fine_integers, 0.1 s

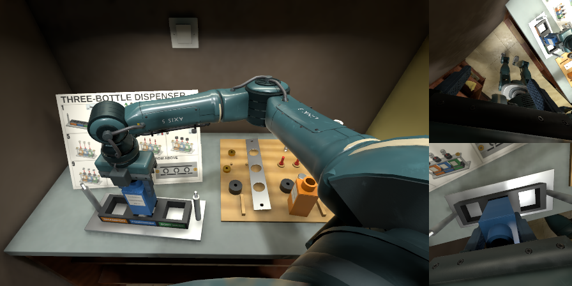R 448 -65 132, 1 0 -100, -64 -77 -1, 50. L 331 253 542, 0 0 -100, 0 -100 0, 110. Base. Head -35 41. Camera 98 -48 549, 61 -43 -66, -58 -82 0
44843,-6478,13194,-29521,10741,-225,4968,33101,25310,54208,31413,10,1,11000,0,0,0,-6136,7212

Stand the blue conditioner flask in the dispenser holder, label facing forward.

44913,-6466,12994,-29520,10739,-229,4500,33099,25309,54209,31414,10,1,11000,-18,-10,-1,-6113,7200
